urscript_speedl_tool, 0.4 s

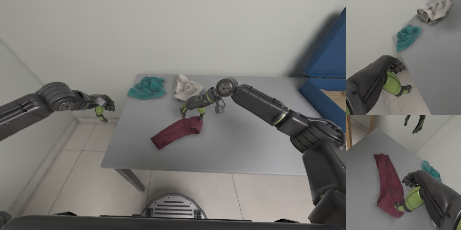R 95 487 393, -1 100 0, -97 -1 24, 65, tips 15 7 125, 21 86 125, 4 86 126, -13 87 122, -28 89 109. L -290 433 367, 0 100 0, -11 0 -99, 51, tips 15 -14 124, 21 -80 125, 4 -80 125, -13 -80 122, -28 -83 110. Base. Head 1 50. Camera 1332, 0 77 64, 100 0 0

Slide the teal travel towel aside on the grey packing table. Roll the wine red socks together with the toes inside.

speedl(in_tool([0.000, -0.014, 0.008, -0.02, 0.01, -0.04]), a=5) # right
rq_move(58) # right
set_thumb([0.000, -0.014, 0.000]) # right
set_index([0.000, 0.014, 0.000]) # right
set_middle([0.000, 0.014, 0.000]) # right
set_ring([0.000, 0.016, 0.000]) # right
set_little([-0.001, 0.014, -0.005]) # right
speedl(in_tool([0.000, 0.000, 0.000, 0.00, 0.00, 0.00]), a=5) # left
rq_move(118) # left
set_thumb([0.000, 0.000, 0.000]) # left
set_index([0.000, 0.000, 0.000]) # left
set_middle([0.000, 0.000, 0.000]) # left
set_ring([0.000, 0.000, 0.000]) # left
set_little([0.000, 0.000, 0.000]) # left
set_base([0.000, 0.000, 0.000])
set_head([0.00, 0.00])
